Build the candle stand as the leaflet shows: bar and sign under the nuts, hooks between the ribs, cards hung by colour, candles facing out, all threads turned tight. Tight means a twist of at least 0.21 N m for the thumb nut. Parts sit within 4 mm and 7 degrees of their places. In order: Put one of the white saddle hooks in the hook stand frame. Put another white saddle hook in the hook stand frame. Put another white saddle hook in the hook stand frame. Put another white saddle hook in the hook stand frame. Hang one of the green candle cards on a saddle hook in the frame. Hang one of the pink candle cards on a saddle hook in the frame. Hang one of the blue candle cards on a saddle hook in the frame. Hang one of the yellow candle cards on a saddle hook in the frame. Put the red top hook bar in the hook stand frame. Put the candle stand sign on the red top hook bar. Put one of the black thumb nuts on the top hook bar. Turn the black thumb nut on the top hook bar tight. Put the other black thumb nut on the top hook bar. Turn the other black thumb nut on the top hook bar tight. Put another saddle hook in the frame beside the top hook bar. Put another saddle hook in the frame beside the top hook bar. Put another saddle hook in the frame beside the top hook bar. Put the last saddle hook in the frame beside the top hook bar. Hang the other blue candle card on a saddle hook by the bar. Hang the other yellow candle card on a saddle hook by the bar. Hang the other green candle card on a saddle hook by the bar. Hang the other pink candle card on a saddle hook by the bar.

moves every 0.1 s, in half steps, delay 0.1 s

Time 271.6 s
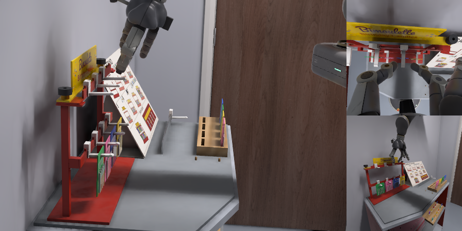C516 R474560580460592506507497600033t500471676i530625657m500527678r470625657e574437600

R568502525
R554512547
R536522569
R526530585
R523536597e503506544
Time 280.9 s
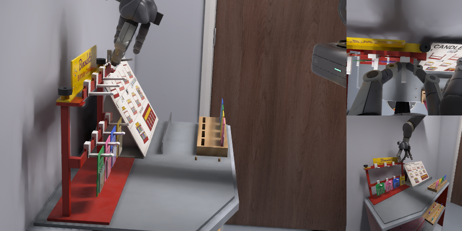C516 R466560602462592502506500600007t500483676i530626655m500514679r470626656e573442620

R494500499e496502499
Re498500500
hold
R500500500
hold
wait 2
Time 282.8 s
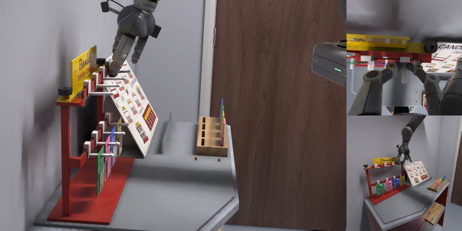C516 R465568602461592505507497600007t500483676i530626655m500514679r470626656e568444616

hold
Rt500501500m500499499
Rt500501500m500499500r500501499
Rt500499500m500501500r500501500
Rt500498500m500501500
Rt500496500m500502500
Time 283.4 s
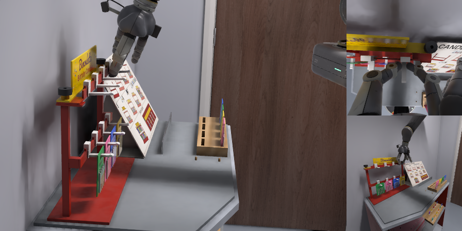C516 R465568602461592505507497600010t500482676i530626655m500515679r470626656e568444616

Rt500495500m500504500
Rt500489500i500499501m500511499r500500501
Rt500492500
hold
Ri500499501m500503500
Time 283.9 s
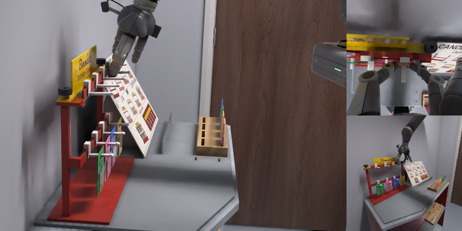C516 R465568602461592505507497600029t500473676i530626656m500525678r470626656e568444616

R500498500t500506500m500495500
R502492500t500506500m500495500
R506482500m500495500
R515470500t500502499
R523464498t500505498i500497502m500492497r500499501
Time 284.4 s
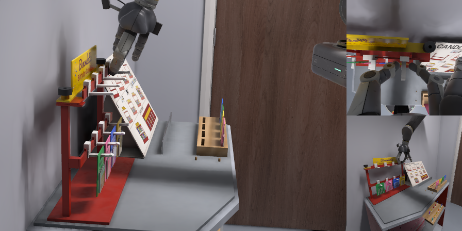C516 R466565602461592505507497600021t500477676i530625657m500522678r470625657e570443616

R536472497t500502500i500499500m500497500r500500499e538476495
R550484498t500504499i500499501m500495498r500499501e543474492
R566488500500502500500t500506498i500496504m500491497r500496503e552468488
R577492505498504500500t500501500i500501500m500498500r500502498e559466486
R576498519495510497500t500498501i500502499m500504502r500503497e554474491
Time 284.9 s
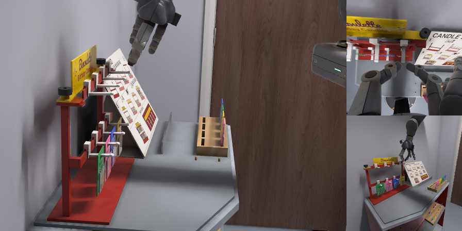C516 R479559601460592506508497600007t500482674i530622659m500513675r470621660e581435614

R566506539491520494500e545484503
R557516562487528493500e531492516
R550524579485534492500e522498528
R550528589484540490500e516504535
R555528594484544490500i500502498e515506537
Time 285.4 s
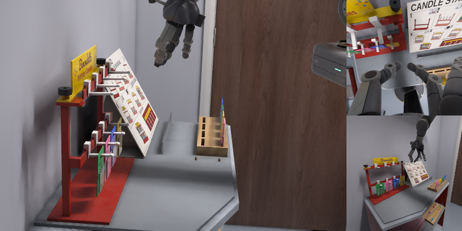C516 R497563617466594505532506594015t500480676i530623658m500518678r470624657e593431615

R556528597484544490500
R556528597486544488500
R554530596488544489500
R554530596488544489500
R556528597488546489500
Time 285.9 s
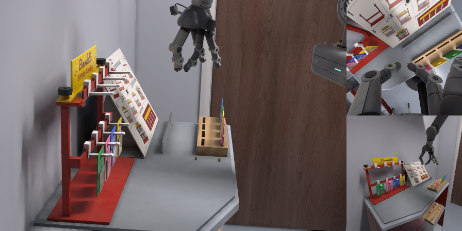C516 R512571643478597503569513571016t500480676i530623659m500519678r470624657e596433626

R556528597490546489500e504518540
R554528596493544488500e502520542
R554528596495544488500e499522539
R556528597495546488500
R557530595495546488500
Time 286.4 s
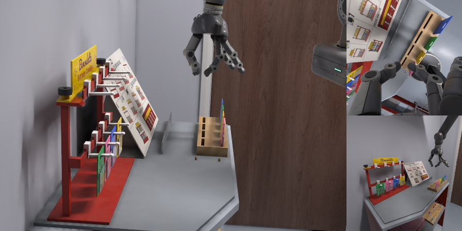C516 R528579670489599502594510533016t500480676i530623659m500519678r470624657e597439637

R551536591497542489500
R549544584498536491500
R545552575500528492500e490540549
R539560567501520494500
R533566558501512496500
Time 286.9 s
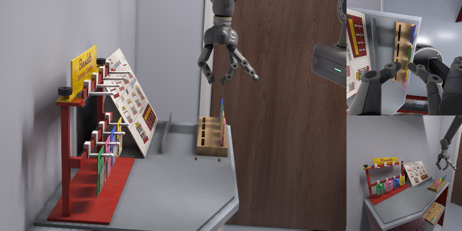C516 R542591694499600500600501499016t500480676i530623659m500519678r470624657e595448650

R526566546500508498500
R518554533
R514536520
R506516508
hold
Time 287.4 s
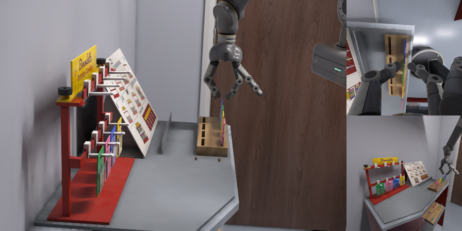C516 R548605704500600500600500493016t500480676i530623659m500519678r470624657e592459660

hold
hold
hold
R500516500
R500532500
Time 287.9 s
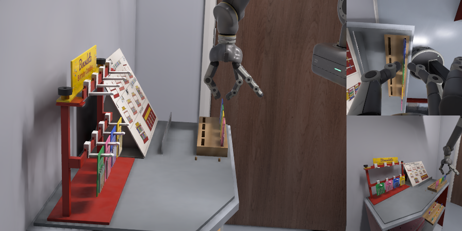C516 R548606704500600500600500494016t500480676i530623659m500519678r470625657e592459660

R500536500e492524516
R500532500e495520513
R500518498e496514507
R500504500
hold
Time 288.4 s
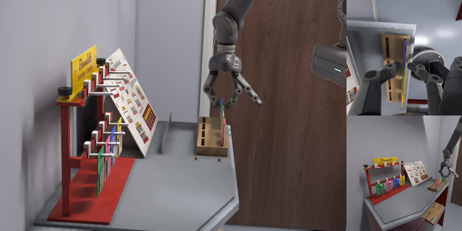C516 R547613704500600500600500494016t500480676i530623659m500519678r470624657e590464664

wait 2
Rt500504500i500502498m500496500
R500500498m500495500
Rt500504500
Rt500505500m500495500
Rm500495500
